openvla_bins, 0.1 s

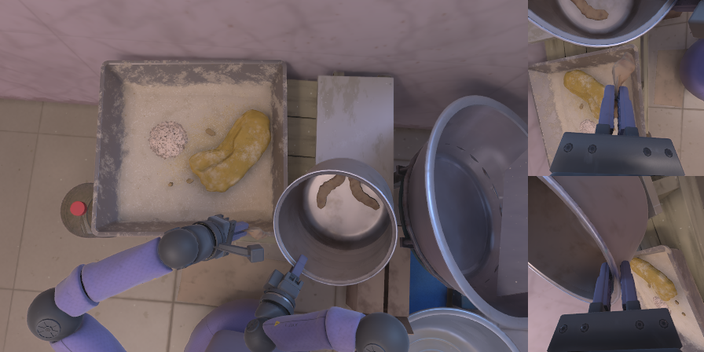R 75 184 873, 45 -62 65, -35 54 76, 11. L -45 106 819, 52 -6 85, -23 95 21, 4. Camera 1128, 0 -15 -99

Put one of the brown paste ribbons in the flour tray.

128 128 128 128 128 128 28 122 123 141 122 127 116 25
